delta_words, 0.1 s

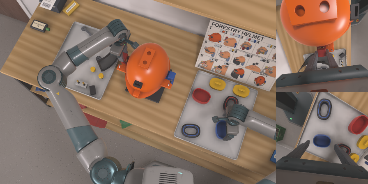R 346 1559 330, 0 100 0, 8 0 100, 110. L -153 1426 668, 0 100 0, -38 0 -92, 35. Base. Camera 1657, -5 95 32, 100 6 0

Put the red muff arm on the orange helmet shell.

R right 0 L down 2 away 1 tipaway 0 close 6 B500500500
